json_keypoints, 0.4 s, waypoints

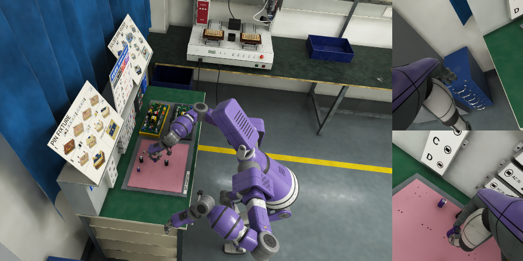R 617 -62 99, 0 0 -100, 100 -4 0, 4, tips 15 32 124, 16 59 125, 6 44 65, -10 41 57. L 420 380 196, 0 -1 -100, -97 -26 0, 96, tips 15 12 123, 21 -106 124, 4 -106 125, -13 -107 122. Base. Camera 373 950 1480, 1 -68 -73, -100 -7 6
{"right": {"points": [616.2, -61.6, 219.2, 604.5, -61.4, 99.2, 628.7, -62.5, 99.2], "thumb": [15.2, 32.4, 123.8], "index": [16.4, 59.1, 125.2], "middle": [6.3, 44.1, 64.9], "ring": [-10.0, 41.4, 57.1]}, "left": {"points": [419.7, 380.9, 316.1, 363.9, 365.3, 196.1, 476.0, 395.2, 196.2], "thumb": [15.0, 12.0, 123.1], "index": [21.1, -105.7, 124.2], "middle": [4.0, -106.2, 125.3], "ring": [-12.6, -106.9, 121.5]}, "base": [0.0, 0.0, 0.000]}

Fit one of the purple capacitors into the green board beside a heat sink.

{"right": {"points": [601.1, -165.6, 221.4, 591.0, -165.6, 101.5, 610.9, -166.4, 101.4], "thumb": [16.9, 48.3, 118.8], "index": [18.4, 43.3, 119.1], "middle": [6.3, 44.1, 62.7], "ring": [-10.0, 42.3, 56.4]}, "left": {"points": [419.7, 380.5, 316.8, 363.9, 365.1, 196.7, 476.0, 395.1, 196.9]}, "base": [0.0, -0.2, 0.000]}
